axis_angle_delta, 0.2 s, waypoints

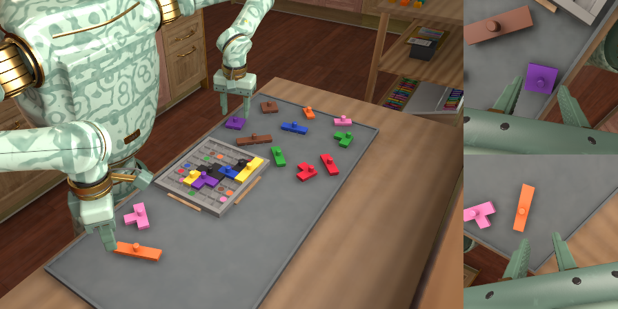R 445 -315 916, 0 0 -100, 78 -62 0, 34. L 345 236 857, -1 0 -100, -96 -27 1, 55. Base. Camera 929 -578 1491, -47 63 -62, 82 57 -3

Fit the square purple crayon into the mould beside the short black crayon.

right position: 0.0 0.0 0.0; rotation: 0.53 0.12 0.84 0.4
left position: 0.0 -0.1 -2.1; rotation: -0.27 -0.95 -0.15 0.4; gripper: 4.7
base: 0.0 0.0 0.0
